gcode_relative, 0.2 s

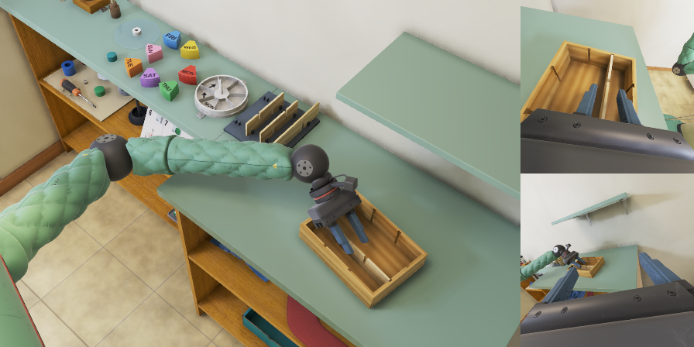R 417 -551 1080, 96 29 -7, 28 -96 -7, 110. L 749 -197 888, -18 -80 -58, -98 22 0, 36. Base. Camera 96 -451 1979, 48 39 -78, 63 -78 0

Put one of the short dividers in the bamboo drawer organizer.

T2 G91 G1 X3.7 Y7.3 Z16.1 A1.2 B-0.5 C-1.5 S36.1
